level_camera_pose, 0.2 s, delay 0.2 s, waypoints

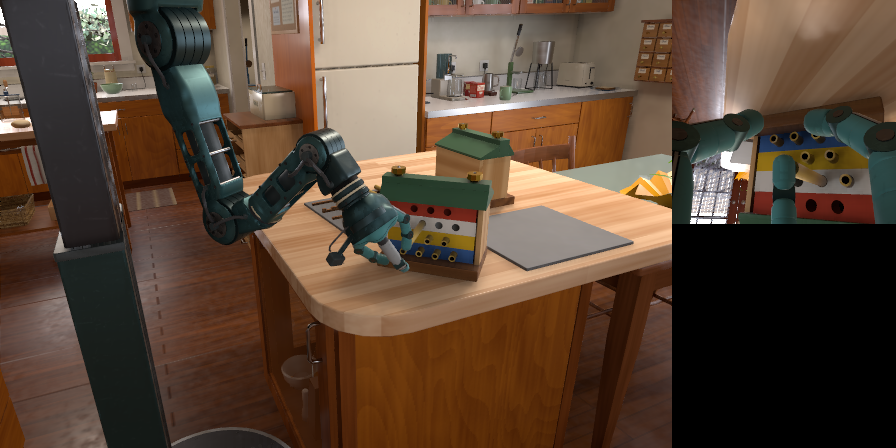R 98 379 792, 48 80 36, -27 -26 93, 36, tips 0 -26 152, 23 13 152, -23 13 152. Base. Camera 1377, -1 37 93, 100 3 0
R525595448548580536473474593036t500500500i500500500m500500500 B500500500

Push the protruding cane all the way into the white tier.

R527594453548580536473474593036i500501500
